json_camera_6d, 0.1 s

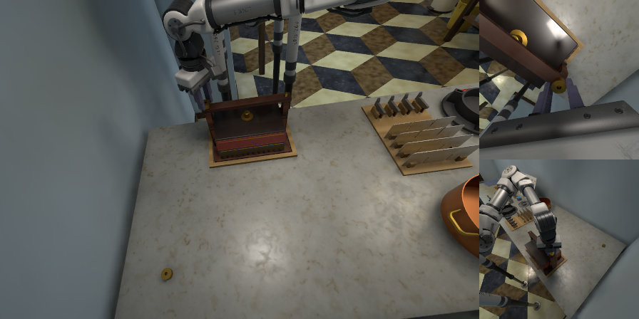R -102 -171 638, 9 56 83, -51 74 -44, 27. Base. Camera 623, -9 -56 -83
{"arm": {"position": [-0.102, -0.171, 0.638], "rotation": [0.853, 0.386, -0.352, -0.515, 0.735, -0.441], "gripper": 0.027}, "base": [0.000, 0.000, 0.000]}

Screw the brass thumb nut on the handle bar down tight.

{"arm": {"position": [-0.103, -0.171, 0.638], "rotation": [0.821, 0.428, -0.377, -0.563, 0.712, -0.420], "gripper": 0.000}, "base": [0.000, 0.000, 0.000]}
